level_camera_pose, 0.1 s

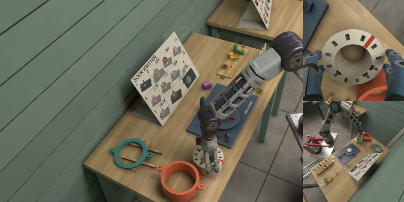R 118 1271 852, 0 100 0, 14 0 -99, 126, tips 18 -74 146, 18 76 145, -18 76 145, -18 -76 145. Camera 1335, -7 72 69, 99 10 0
R529818463500600500514500401126t500500500i500500500m500500500r500500500

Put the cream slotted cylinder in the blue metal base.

R529818463500600500514500401111t500504501i500489502m500489502r500511502
